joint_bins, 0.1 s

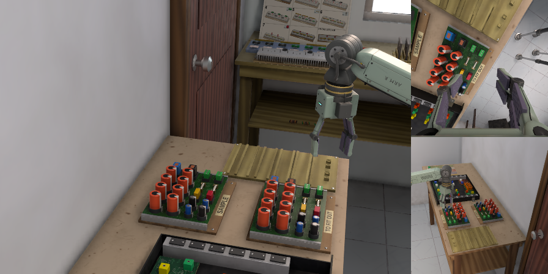R joints -44 109 71 96 68 106 44, 698 -67 175, 0 -1 -100, -98 21 0, 70. Torso joints 568. Base. Camera 1544 939 809, -40 -81 -43, -90 44 3

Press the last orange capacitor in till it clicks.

done
